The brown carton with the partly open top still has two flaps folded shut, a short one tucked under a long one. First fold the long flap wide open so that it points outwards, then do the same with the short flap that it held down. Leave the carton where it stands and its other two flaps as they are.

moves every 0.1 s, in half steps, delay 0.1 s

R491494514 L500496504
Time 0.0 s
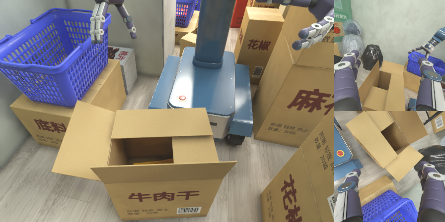C546 R464574398510590457445469422126t500425646i512574647m488574647e417476480 L556540353402506479478487597126t500575645i512426647m488426647e632459387

R484494513504504500500
R475492508510512498500
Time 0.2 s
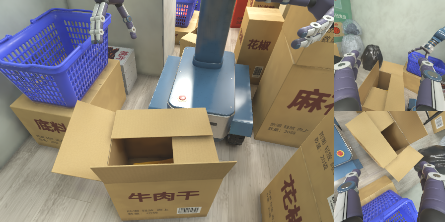C546 R463574398510590458445470422126t500425646i512574647m488574647e417476479 L556540353403506479478487597126t500575645i512426647m488426647e631459387

R467490498514520497500
R462490491518526497500
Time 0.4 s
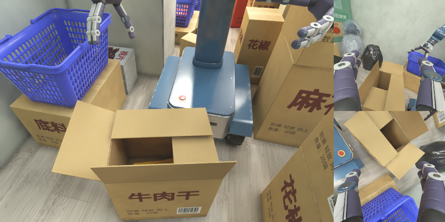C546 R461574398509592462440474424126t500425646i512574647m488574647e419470475 L556540353403506479478487597126t500575645i512426647m488426647e631459387

R465494481519530499500
R470500473519536504500
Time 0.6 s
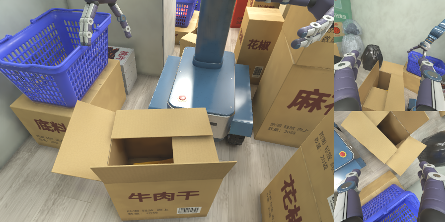C546 R457573395506594468432480429126t500425646i512574647m488574647e423461467 L556540353403506479478487597126t500575645i512426647m488426647e631459387

R478508466517540506500
R487514456516544507500
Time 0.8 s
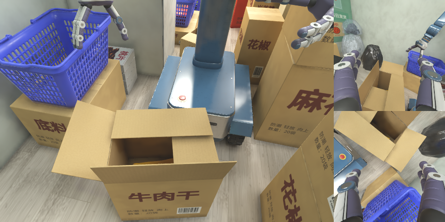C546 R454574391500597474423483438126t500425646i512574647m488574647e432451454 L556540353403506479478487597126t500575645i512426647m488426647e631459387

R498520449511548511500
R508528443506548515500
